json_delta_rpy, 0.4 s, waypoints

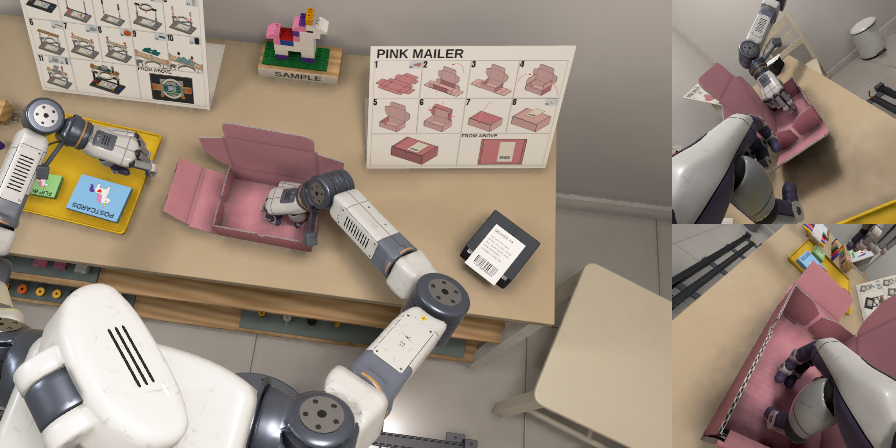R 514 -33 16, 0 -1 -100, 0 100 -1, 30, tips 17 21 123, 23 65 124, 6 67 124, -10 43 56, -22 42 51. L 507 278 123, 1 -24 -97, -3 97 -24, 25, tips 17 -19 107, 17 -74 107, 7 -44 74, -10 -40 66, -22 -39 60. Base. Camera 48 -254 1330, 34 8 -94, 23 -97 0

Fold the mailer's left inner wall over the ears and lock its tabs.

{"right": {"position": {"x": -3.0, "y": -0.7, "z": -22.8}, "rotation": {"roll": 0.8, "pitch": 0.4, "yaw": 0.3}, "grip": 0.16, "thumb": {"thumb_x": -1.0, "thumb_y": 10.8, "thumb_z": -1.0}, "index": {"index_x": 0.1, "index_y": 2.1, "index_z": 0.9}, "middle": {"middle_x": 0.0, "middle_y": 0.1, "middle_z": 0.0}, "ring": {"ring_x": -0.1, "ring_y": 0.1, "ring_z": -0.2}, "little": {"little_x": 0.3, "little_y": 0.0, "little_z": -0.1}}, "left": {"position": {"x": 4.1, "y": -0.1, "z": -3.2}, "rotation": {"roll": 0.0, "pitch": 0.3, "yaw": 0.0}, "grip": 0.38, "thumb": {"thumb_x": 0.5, "thumb_y": 9.6, "thumb_z": 12.1}, "index": {"index_x": 0.5, "index_y": -13.7, "index_z": 13.7}, "middle": {"middle_x": -1.5, "middle_y": -7.5, "middle_z": 23.1}, "ring": {"ring_x": -0.1, "ring_y": -0.1, "ring_z": -0.1}, "little": {"little_x": 0.3, "little_y": 0.0, "little_z": 0.1}}}
